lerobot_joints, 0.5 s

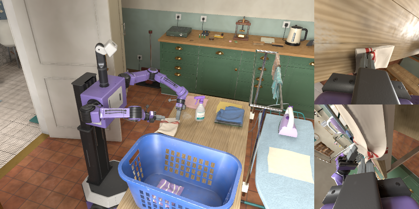R joints 91 -21 53 96 -144 -95 -95, 405 233 836, 84 49 -25, -39 19 -90, 5. L joints 76 66 94 95 -46 -81 46, 517 260 844, 1 -50 -87, 1 -87 50, 2. Torso joints 691. Base. Camera 967 -1387 2032, -30 79 -53, 94 35 -1
{"right_j1.pos": 90.5, "right_j2.pos": -21.5, "right_j3.pos": 53.4, "right_j4.pos": 95.7, "right_j5.pos": -144.0, "right_j6.pos": -95.5, "right_j7.pos": -94.7, "right_grip.pos": 6, "left_j1.pos": 76.0, "left_j2.pos": 65.9, "left_j3.pos": 94.5, "left_j4.pos": 94.8, "left_j5.pos": -45.5, "left_j6.pos": -81.4, "left_j7.pos": 46.0, "left_grip.pos": 2, "t1.pos": 690.7, "forward.pos": 0.0, "left.pos": 0.0, "turn_left.pos": 0.0}

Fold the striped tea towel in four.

{"right_j1.pos": 85.9, "right_j2.pos": -20.9, "right_j3.pos": 53.0, "right_j4.pos": 93.2, "right_j5.pos": -148.3, "right_j6.pos": -94.3, "right_j7.pos": -106.0, "right_grip.pos": 22, "left_j1.pos": 72.8, "left_j2.pos": 66.2, "left_j3.pos": 95.0, "left_j4.pos": 92.6, "left_j5.pos": -43.7, "left_j6.pos": -78.5, "left_j7.pos": 40.3, "left_grip.pos": 6, "t1.pos": 689.7, "forward.pos": 0.0, "left.pos": 0.0, "turn_left.pos": 0.0}
